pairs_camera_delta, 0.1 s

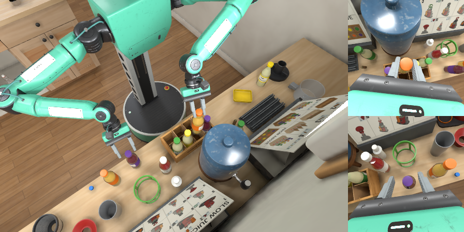R -209 156 884, 32 84 44, -88 43 -18, 60. L 105 -12 842, 21 88 42, -96 26 -8, 30. Camera 1055, -5 -48 -88

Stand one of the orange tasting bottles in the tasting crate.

R: position x=+0 y=+0 z=+0 rotation rx=+0.0 ry=-0.1 rz=-0.1 | L: position x=+1 y=+9 z=+20 rotation rx=+0.2 ry=+0.0 rz=+0.0 grip=-30
